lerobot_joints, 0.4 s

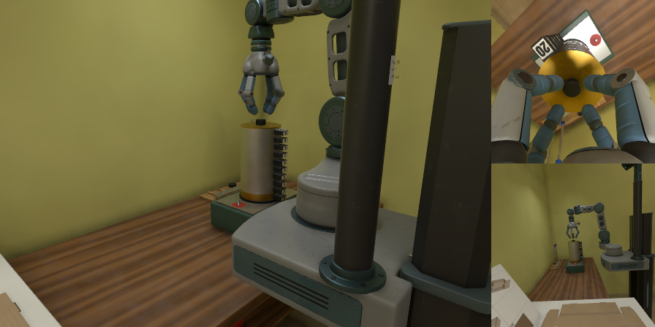R joints 74 -63 0 98 0 83 -18, 424 -219 370, 0 0 -100, 99 13 0, 44, tips 0 -31 158, 32 0 157, 0 31 157, -32 0 157. Torso joints 578. Base. Camera -235 576 478, 65 -72 -26, -74 -67 0
{"j1.pos": 73.9, "j2.pos": -63.2, "j3.pos": -0.2, "j4.pos": 97.5, "j5.pos": 0.0, "j6.pos": 82.8, "j7.pos": -18.4, "grip.pos": 27, "thumb_x.pos": 0.0, "thumb_y.pos": -31.2, "thumb_z.pos": 157.6, "index_x.pos": 31.8, "index_y.pos": 0.0, "index_z.pos": 157.3, "middle_x.pos": 0.0, "middle_y.pos": 31.3, "middle_z.pos": 157.0, "ring_x.pos": -31.5, "ring_y.pos": 0.0, "ring_z.pos": 157.3, "t1.pos": 578.2, "forward.pos": 0.0, "left.pos": 0.0, "turn_left.pos": 0.0}

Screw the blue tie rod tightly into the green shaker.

{"j1.pos": 69.9, "j2.pos": -72.1, "j3.pos": -8.9, "j4.pos": 105.3, "j5.pos": 0.1, "j6.pos": 83.7, "j7.pos": -18.2, "grip.pos": 27, "thumb_x.pos": 0.0, "thumb_y.pos": -31.1, "thumb_z.pos": 157.6, "index_x.pos": 32.2, "index_y.pos": 0.0, "index_z.pos": 156.7, "middle_x.pos": 0.0, "middle_y.pos": 31.7, "middle_z.pos": 156.7, "ring_x.pos": -32.0, "ring_y.pos": 0.0, "ring_z.pos": 157.1, "t1.pos": 578.1, "forward.pos": 0.1, "left.pos": 0.0, "turn_left.pos": 0.0}
